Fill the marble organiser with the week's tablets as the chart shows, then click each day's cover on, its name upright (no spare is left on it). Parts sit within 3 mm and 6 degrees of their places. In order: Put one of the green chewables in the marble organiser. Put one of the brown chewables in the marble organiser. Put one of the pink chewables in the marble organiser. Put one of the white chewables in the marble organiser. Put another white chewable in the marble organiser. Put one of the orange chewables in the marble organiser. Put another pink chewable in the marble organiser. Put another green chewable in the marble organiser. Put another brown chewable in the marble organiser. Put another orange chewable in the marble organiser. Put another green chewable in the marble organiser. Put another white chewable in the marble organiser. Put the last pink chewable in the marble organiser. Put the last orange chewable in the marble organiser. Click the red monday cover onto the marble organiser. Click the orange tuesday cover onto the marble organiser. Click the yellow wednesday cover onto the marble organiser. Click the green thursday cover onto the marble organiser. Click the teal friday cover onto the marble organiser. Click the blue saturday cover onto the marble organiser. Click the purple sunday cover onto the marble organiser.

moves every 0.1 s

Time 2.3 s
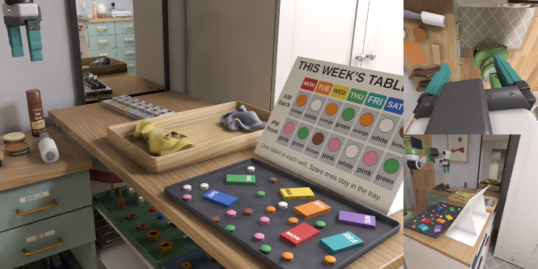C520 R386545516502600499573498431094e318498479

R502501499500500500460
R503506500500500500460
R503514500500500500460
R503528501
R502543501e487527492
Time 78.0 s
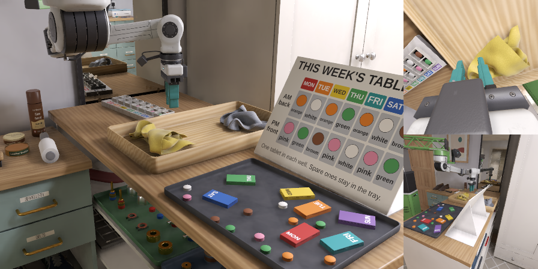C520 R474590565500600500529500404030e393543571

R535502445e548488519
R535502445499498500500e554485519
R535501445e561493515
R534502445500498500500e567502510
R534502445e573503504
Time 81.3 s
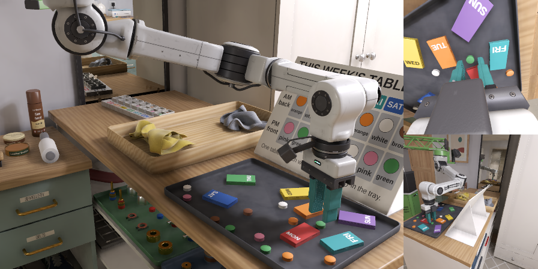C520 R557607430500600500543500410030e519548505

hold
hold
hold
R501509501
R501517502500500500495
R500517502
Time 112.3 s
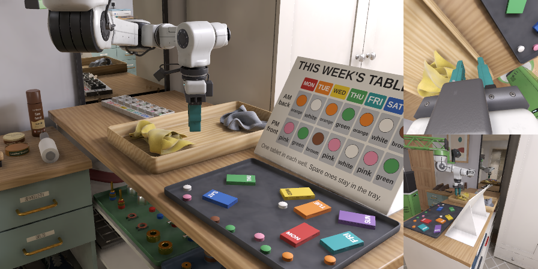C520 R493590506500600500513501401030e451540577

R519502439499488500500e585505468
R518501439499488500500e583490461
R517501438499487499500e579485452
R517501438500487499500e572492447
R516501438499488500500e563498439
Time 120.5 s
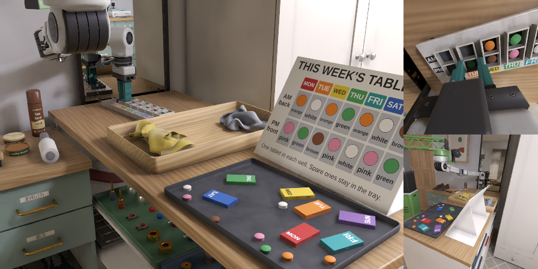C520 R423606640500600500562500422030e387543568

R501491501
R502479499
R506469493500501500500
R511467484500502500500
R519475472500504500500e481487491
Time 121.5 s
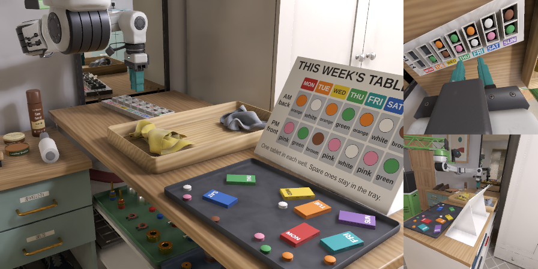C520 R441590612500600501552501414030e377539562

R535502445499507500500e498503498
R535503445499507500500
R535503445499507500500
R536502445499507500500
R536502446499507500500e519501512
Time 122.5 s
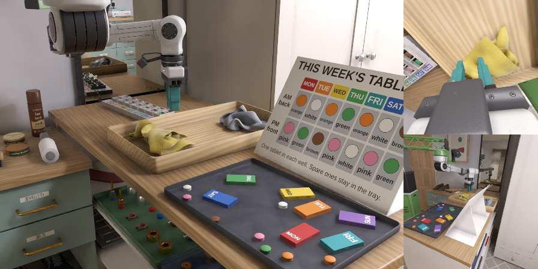C520 R475590557500600501530501405030e398541573

R535502445499507500500
R535502446499507500500
R535502446499507500500e572499509
R535501446500507500500e577487506
R535501446500507500500e581482499
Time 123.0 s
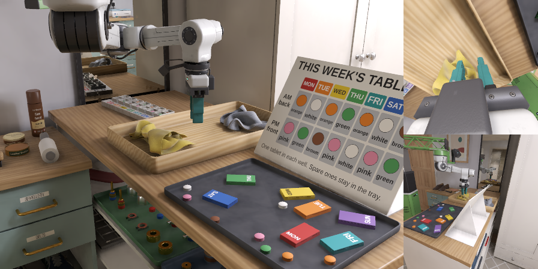C520 R495590525500600500516500401030e434542579

R535502446499507500500e581486490
R534502445499507500500
R534501445499507499500
R535501446499507499500
R535502446499507500500
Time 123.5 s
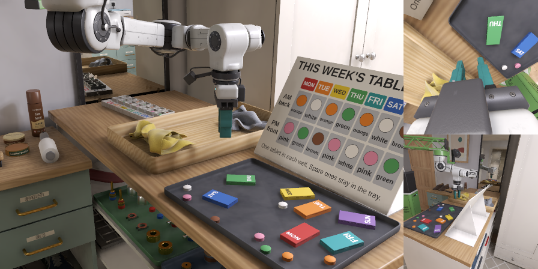C520 R514590496500600500504500400030e474540569

R534502446500507500500e564494457
R534502446500507499500e558492454
R535501446499507499500e552494450
R535503446499507499500e546495449
R532510449500507500500e539498450
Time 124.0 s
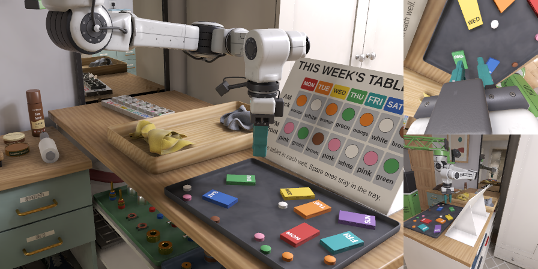C520 R532590467499600500491500400030e503539545

R529519455500506499500e530503454
R523530466499505499500e519510464
R516537478499503499500e510514475
R509534490
R504526498
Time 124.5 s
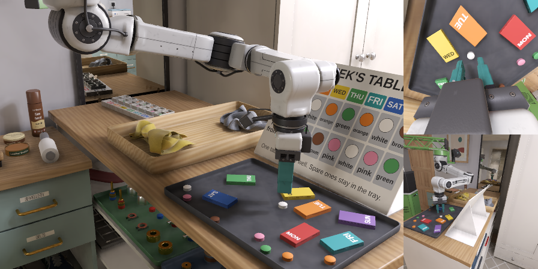C520 R541602450500600500484500401030e512545528

R501515502
hold
hold
hold
R500510501
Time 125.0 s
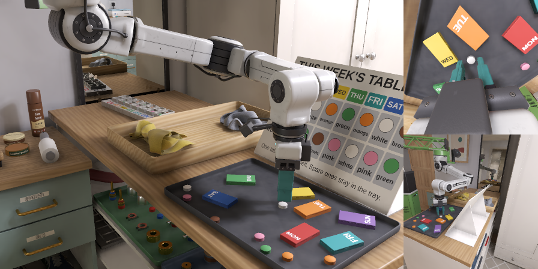C520 R542607450500600500484500401030e511547528

R500517501500500500496
R500517501
R501511501
hold
hold
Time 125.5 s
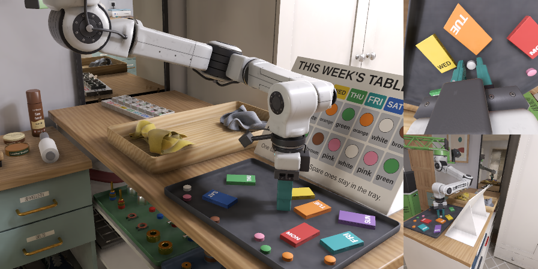C520 R542613450500600500484500401026e511550528

hold
R500501501500500500475
hold
hold
hold
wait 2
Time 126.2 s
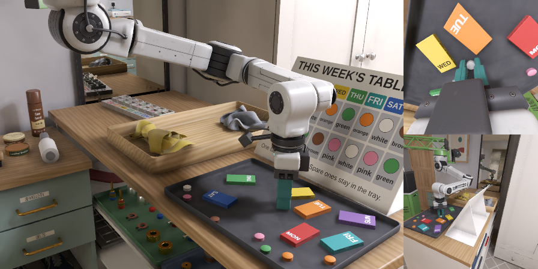C520 R542613450500600500484500401017e510550528

R501489501
R500475503e505481502
R496461509e503474509
R490455518e498471518
R483460532e489475529
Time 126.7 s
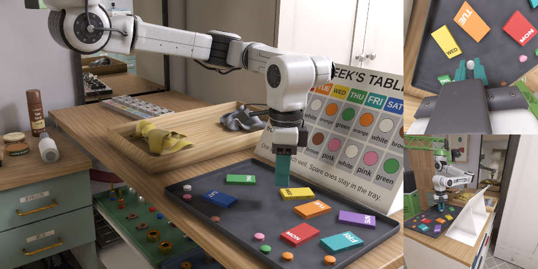C520 R540598454501600500484500401017e510542532

R476472544e479482539
R472487552e469492545
R470497556e461497547
R468502557e455497547
R467502558
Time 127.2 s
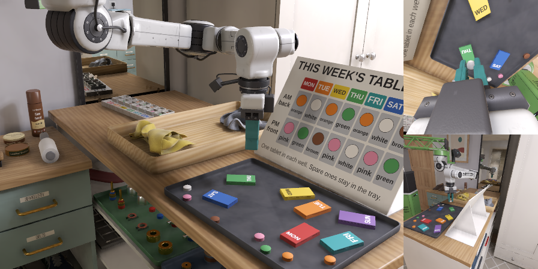C520 R526590477501600500484500401017e492539557

R468502558
R468503558
R468503558e435493533
R468502558e431490528
R468502558
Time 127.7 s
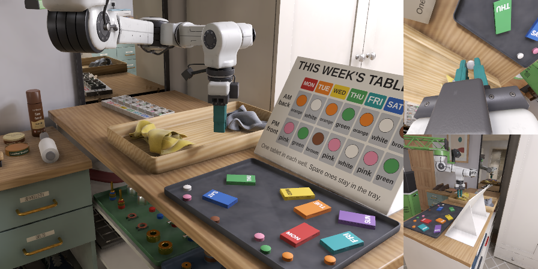C520 R507590510501600500484500401017e457538576

R468502557500500501500
R469502557
R469502557
R468502558e430487497
R468502558
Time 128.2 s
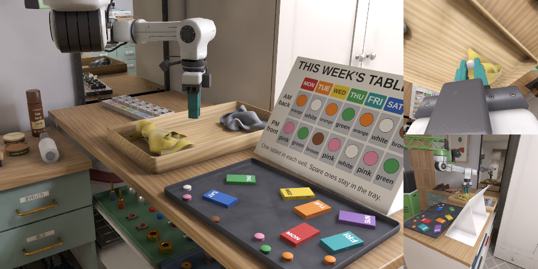C520 R492590536500600499484499401017e417536579

R469502558
R469502557e446497485
R468501557e453499483
R468501557
R469501558e467500484
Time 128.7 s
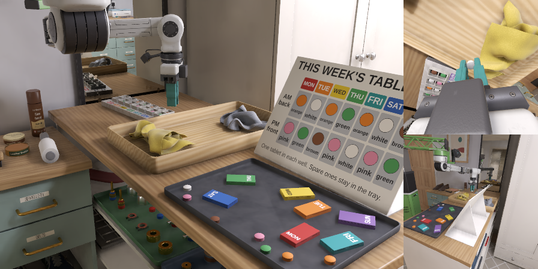C520 R473590569500600499484499401017e391535571

R469502558
R469502557
R469502557
R469502558
R468502558
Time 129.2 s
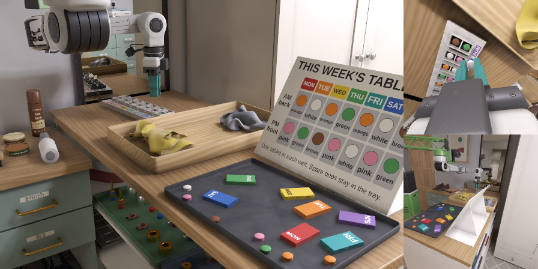C520 R456590599500600499484499401017e381536566

R468502558
R469501558
R469501558
R470503557
R472509554
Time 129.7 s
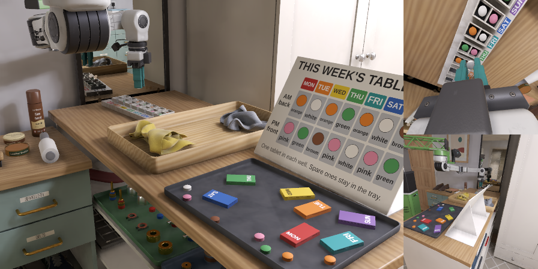C520 R438590628500600499484499401017e384535568

R475516549
R481524538
R488529526
R496527514
R500521506
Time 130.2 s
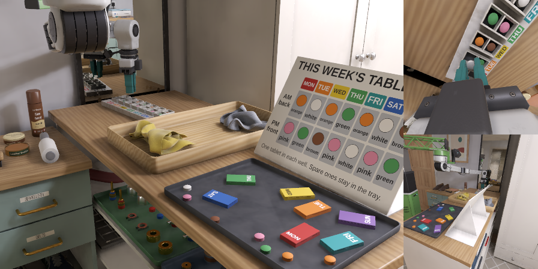C520 R428600645500600499484499401017e394539572

R502512503
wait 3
R501502501
hold
hold
R501503501
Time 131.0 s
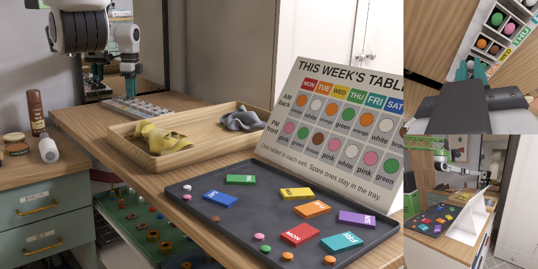C520 R428603645500600500484500401017e394540572

hold
hold
hold
R499506501
R499509501500500500514
R499508501
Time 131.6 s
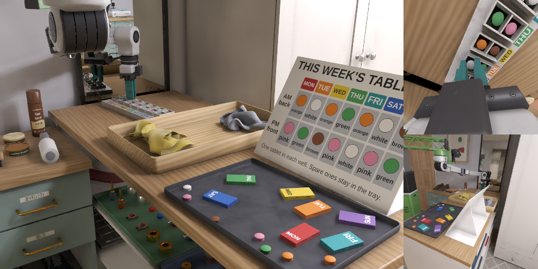C520 R428605645500600500484500401017e394541572

hold
hold
R501502501
hold
hold
hold
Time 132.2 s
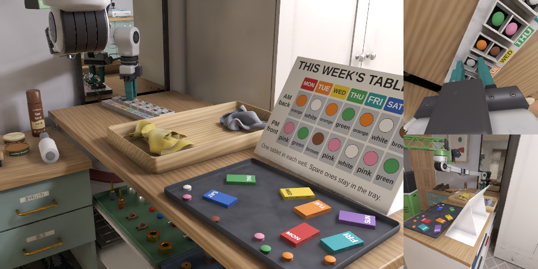C520 R428606645500600500484500401031e394542571

R501491501
R501479500
R504469493
R509467482e479479494
R515475467e473486489
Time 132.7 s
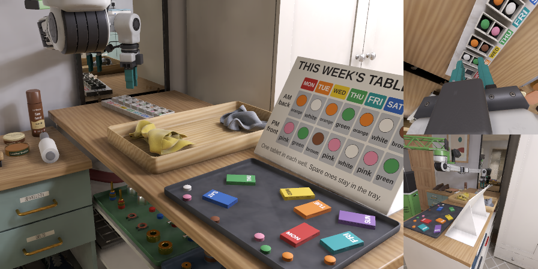C520 R430594641500600500484500401031e390536570

R520488455499499500500e471495485
R524497446499498500500
R526501441499498500500
R526503438499498500500
R527503438e484504488
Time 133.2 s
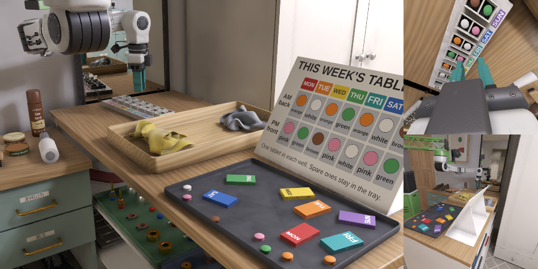C520 R442590613500600501486501401031e378538563

R527503438499499500500
R527502439499498500500
R527502439
R527502438499498500500e504505502
R527503438e510504506
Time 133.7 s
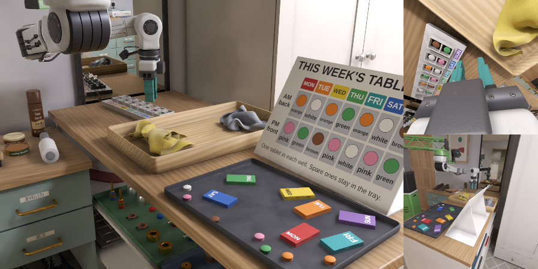C520 R457590578500600501490501401031e377542561

R528503439499498500500e515494512
R528503438e521488517
R527502438498499500500e530491520
R527502438498498500500
R528502438499498500500
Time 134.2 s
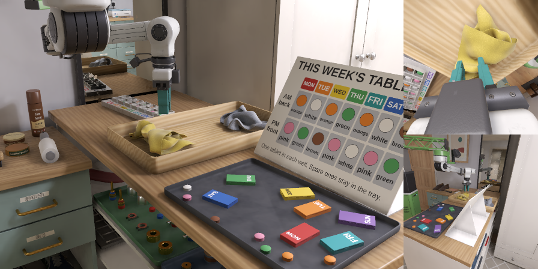C520 R469590549500600500492500400031e391541570

R528502438e563492525
R527502439499499500500e573486523
R526502440499498500500e584494515
R527502439
R527502439499498499500
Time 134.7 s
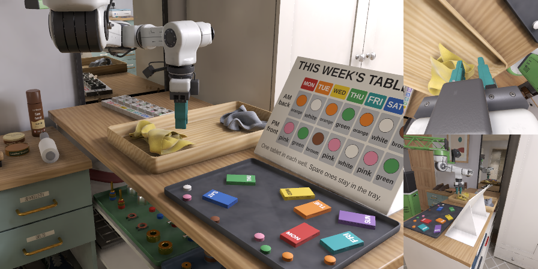C520 R485590513500600500495500400031e431541579

R527502439e602490486
R527502439499498500500e602483475
R527501439500498500500
R526501439
R526502439499498500500
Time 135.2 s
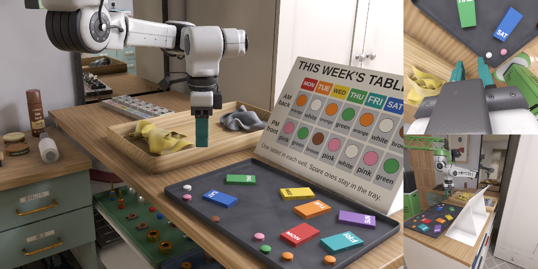C520 R499590480500600501498501400031e481540565

R527502440
R527501440499498500500e559496439
R527501439
R527502439499499499500
R527502439499498499500
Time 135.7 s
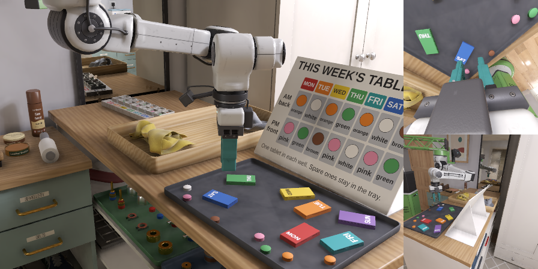C520 R512590448499600500501500400031e510541534

R527503440e530493437
R526510444500499500500
R524519450500499499500
R519530462499499499500
R513536475499499499500
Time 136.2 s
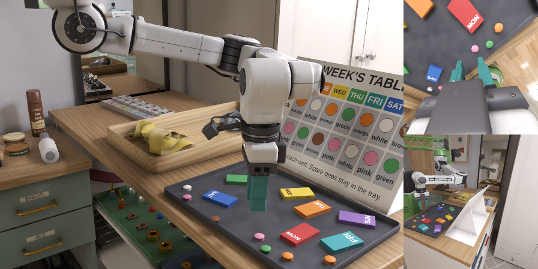C520 R523597423499600501504501400031e520543506

R508534488e500511486
R505526497
R503514501
R501506502
R501502502
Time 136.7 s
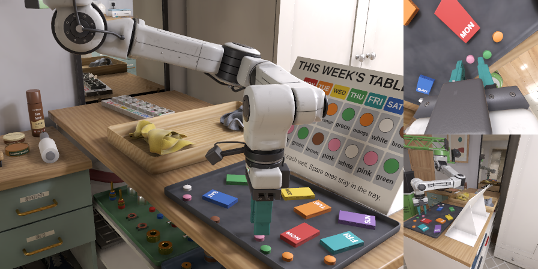C520 R525607420500600500504500400031e519548503

hold
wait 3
R501500501
hold
hold
hold
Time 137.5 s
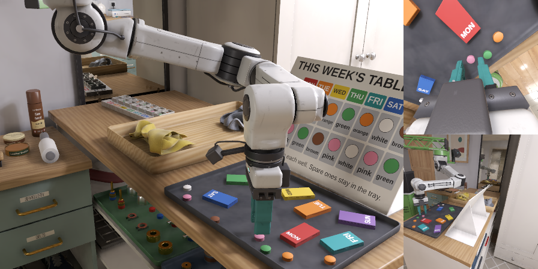C520 R525607420500600500504500400031e519548503

R500510501
R500517501500500500495
R501517501
R501511501
R500506500
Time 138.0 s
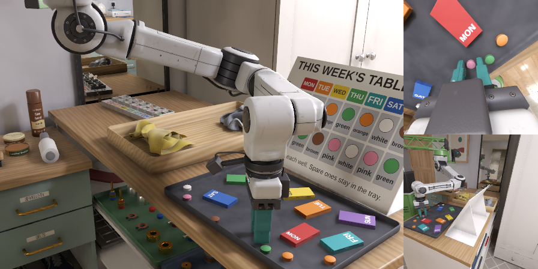C520 R525613420500600500504500400026e518551503

hold
hold
R501501501500500500475
hold
hold
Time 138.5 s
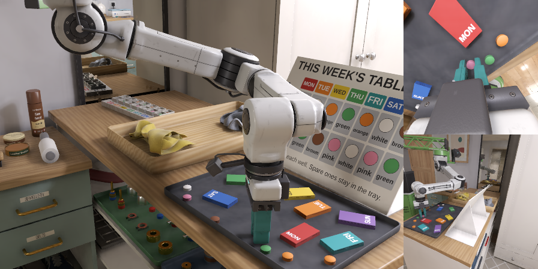C520 R525613420500600500504500400018e518551503

R500501501
hold
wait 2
R501489501
R500475503e505483502
R498461511e506474508
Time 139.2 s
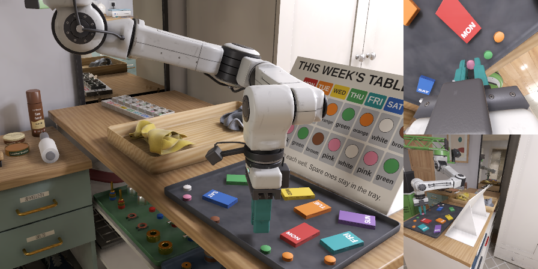C520 R525606421500600500504500400018e519549503

R495454520e504472517
R490460535500500501500e498477531
R486472548e491485544
R483487558e484492552
R480497562e477497557
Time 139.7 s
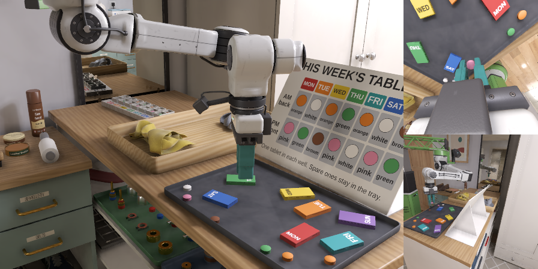C520 R518590443500600500504500400018e516540523

R479502564e470500559
R479502564e464499559
R479503564e458498558
R478503564e452496555
R477503563e445495553
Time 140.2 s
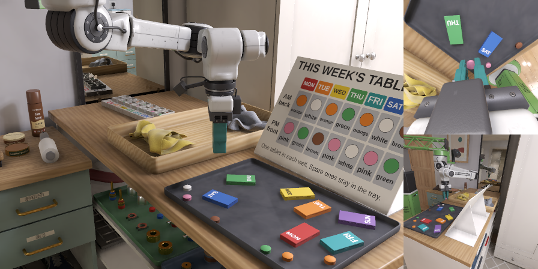C520 R506590475500600500504500400018e494541554

R477502563e438494549
R476502563e430493545
R476502562e424493539
R476502562e419490531
R475502562e415488523
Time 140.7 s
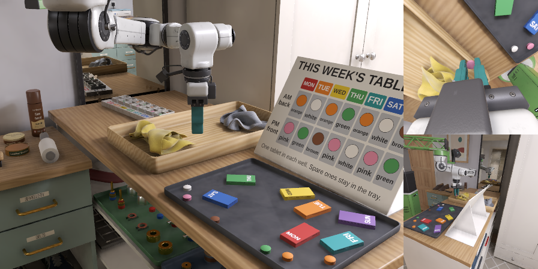C520 R493590508500600500504500400018e454539577

R474502561e414487514
R474502560
R474502561
R473502561
R473502560e432497483
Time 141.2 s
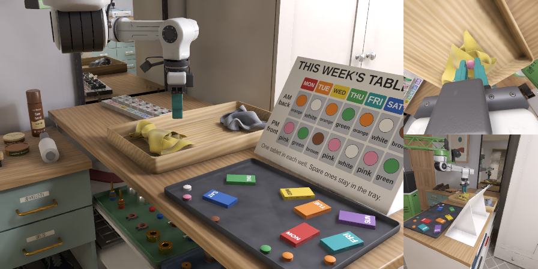C520 R478590539500600500504500400018e408535577

R473502560
R472502560e448502478
R471502559
R471502558
R471501559e472497483
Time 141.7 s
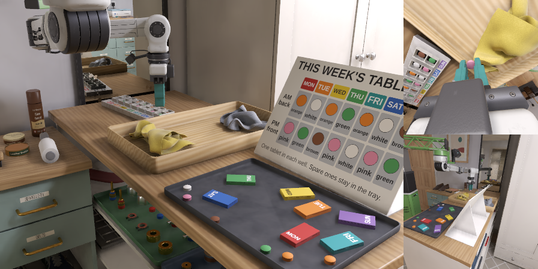C520 R464590566500600500504500400018e382536566

R470501559e475500484
R469502558e481497487
R469502558e486492491
R469502559e491496494
R469502558e496499497
